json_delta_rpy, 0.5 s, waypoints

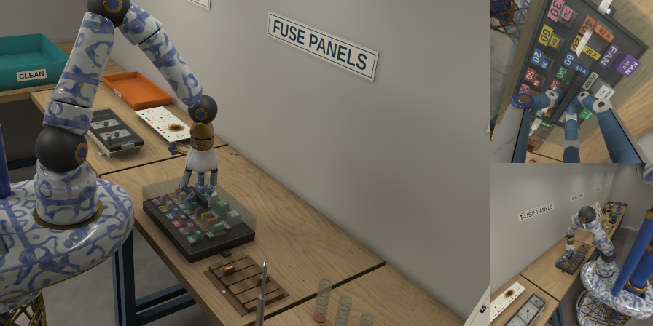R 405 -40 95, 0 -2 -100, 100 -1 0, 6, tips 0 -22 145, 5 2 146, -5 2 146. Base. Camera -242 -1103 874, 52 71 -48, 82 -56 7

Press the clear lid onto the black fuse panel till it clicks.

{"arm": {"position": {"x": -0.3, "y": -0.5, "z": 2.0}, "rotation": {"roll": 0.0, "pitch": -0.1, "yaw": 0.1}, "grip": 0.05, "thumb": {"thumb_x": 0.0, "thumb_y": -1.4, "thumb_z": 0.4}, "index": {"index_x": 1.3, "index_y": 0.3, "index_z": 0.4}, "middle": {"middle_x": -1.3, "middle_y": 0.3, "middle_z": 0.4}}, "base": {"forward": 0.0, "left": -0.1, "turn_left": 0.0}}
